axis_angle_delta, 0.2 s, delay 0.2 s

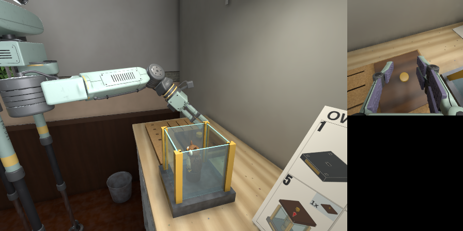R 833 -246 122, 70 -21 -68, -29 -96 0, 50. Base. Camera 583 -835 378, 22 91 -35, 97 -24 -1

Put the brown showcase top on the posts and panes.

position: -0.1 0.2 -2.7; rotation: 0.18 -0.13 -0.98 0.1
